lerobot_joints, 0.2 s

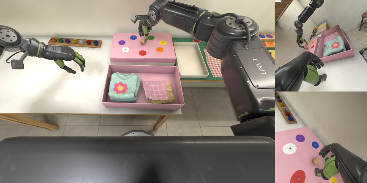R joints 89 9 -101 48 81 -46 26, 693 -37 131, 1 0 -100, 94 34 1, 45, tips 15 18 124, 24 78 125, 6 78 125, -10 40 66, -21 39 59. L joints 72 77 -77 104 122 -59 -54, 423 285 155, 0 -14 -99, -34 93 -13, 25, tips 15 -27 125, 21 -66 125, 4 -67 125, -13 -67 122, -27 -69 109. Torso joints 398. Base. Head 0 62. Camera 88 2 568, 47 0 -88, 0 -100 0
{"right_j1.pos": 89.4, "right_j2.pos": 9.5, "right_j3.pos": -101.0, "right_j4.pos": 48.3, "right_j5.pos": 81.1, "right_j6.pos": -46.3, "right_j7.pos": 25.8, "right_grip.pos": 47, "right_thumb_x.pos": 15.0, "right_thumb_y.pos": 17.8, "right_thumb_z.pos": 124.2, "right_index_x.pos": 23.6, "right_index_y.pos": 77.6, "right_index_z.pos": 125.3, "right_middle_x.pos": 6.1, "right_middle_y.pos": 78.2, "right_middle_z.pos": 125.1, "right_ring_x.pos": -9.9, "right_ring_y.pos": 40.4, "right_ring_z.pos": 65.8, "right_little_x.pos": -21.0, "right_little_y.pos": 39.3, "right_little_z.pos": 59.3, "left_j1.pos": 72.4, "left_j2.pos": 77.1, "left_j3.pos": -77.0, "left_j4.pos": 103.6, "left_j5.pos": 121.9, "left_j6.pos": -58.6, "left_j7.pos": -54.5, "left_grip.pos": 26, "left_thumb_x.pos": 15.3, "left_thumb_y.pos": -27.0, "left_thumb_z.pos": 124.7, "left_index_x.pos": 21.0, "left_index_y.pos": -66.5, "left_index_z.pos": 125.0, "left_middle_x.pos": 4.0, "left_middle_y.pos": -66.5, "left_middle_z.pos": 125.0, "left_ring_x.pos": -12.8, "left_ring_y.pos": -66.6, "left_ring_z.pos": 121.7, "left_little_x.pos": -27.1, "left_little_y.pos": -69.0, "left_little_z.pos": 108.8, "t1.pos": 398.2, "forward.pos": 0.0, "left.pos": 0.0, "turn_left.pos": 0.0, "pan.pos": -0.1, "tilt.pos": 61.9}

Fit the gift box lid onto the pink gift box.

{"right_j1.pos": 88.5, "right_j2.pos": 8.3, "right_j3.pos": -100.5, "right_j4.pos": 45.3, "right_j5.pos": 81.8, "right_j6.pos": -45.9, "right_j7.pos": 23.6, "right_grip.pos": 44, "right_thumb_x.pos": 15.0, "right_thumb_y.pos": 19.7, "right_thumb_z.pos": 124.2, "right_index_x.pos": 23.6, "right_index_y.pos": 75.6, "right_index_z.pos": 125.3, "right_middle_x.pos": 6.1, "right_middle_y.pos": 77.1, "right_middle_z.pos": 125.1, "right_ring_x.pos": -9.9, "right_ring_y.pos": 40.7, "right_ring_z.pos": 65.6, "right_little_x.pos": -20.7, "right_little_y.pos": 39.3, "right_little_z.pos": 59.5, "left_j1.pos": 72.4, "left_j2.pos": 77.1, "left_j3.pos": -77.0, "left_j4.pos": 103.6, "left_j5.pos": 122.0, "left_j6.pos": -58.6, "left_j7.pos": -54.5, "left_grip.pos": 26, "left_thumb_x.pos": 15.2, "left_thumb_y.pos": -27.0, "left_thumb_z.pos": 124.2, "left_index_x.pos": 21.1, "left_index_y.pos": -66.7, "left_index_z.pos": 125.1, "left_middle_x.pos": 4.1, "left_middle_y.pos": -67.1, "left_middle_z.pos": 125.0, "left_ring_x.pos": -12.6, "left_ring_y.pos": -67.0, "left_ring_z.pos": 121.7, "left_little_x.pos": -27.5, "left_little_y.pos": -68.3, "left_little_z.pos": 109.6, "t1.pos": 398.2, "forward.pos": -0.1, "left.pos": -0.1, "turn_left.pos": 0.0, "pan.pos": -0.1, "tilt.pos": 61.9}
